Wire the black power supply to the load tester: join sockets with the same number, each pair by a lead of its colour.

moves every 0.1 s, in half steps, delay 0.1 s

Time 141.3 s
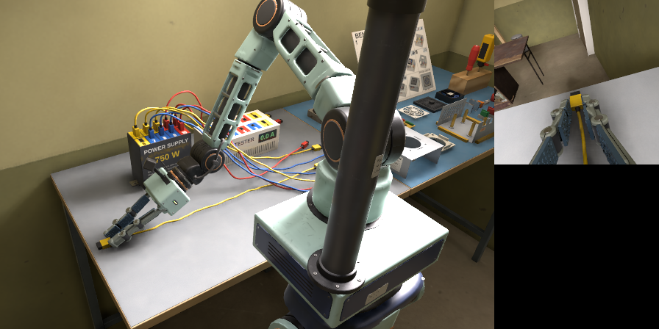C533 R433673434428550452444500583020e521562489

R512462516511500484500
R522446519516500478500
R526442525518500474500
R527444532518498471500
R527448535520498470500
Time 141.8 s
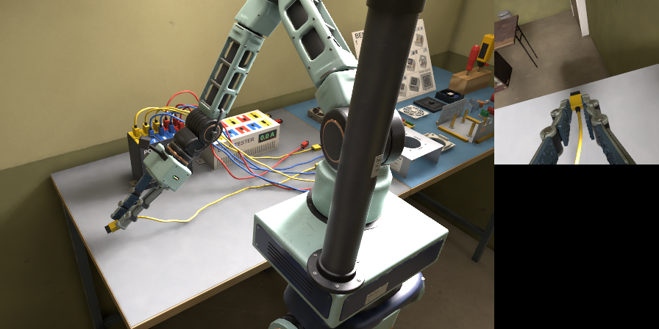C533 R438661440438567459444500583020e522541480

R526448538521498469500
R523446540520498470500
R521444547520500470500
R519446548521500469500
R516448551521500469500
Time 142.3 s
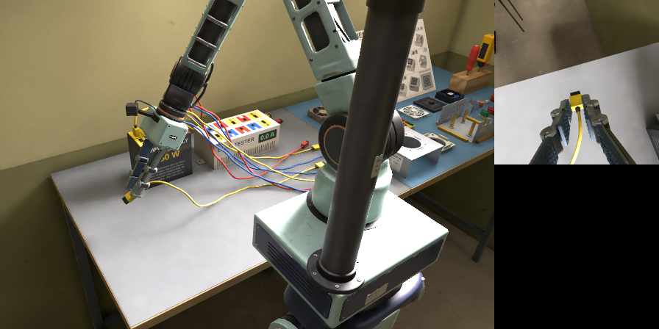C533 R444647451460587473444500583020e516515449

R510452553521498469500
R505456554521498469500
R501458554521500469500
R497462552521500469500
R491468552521500469500
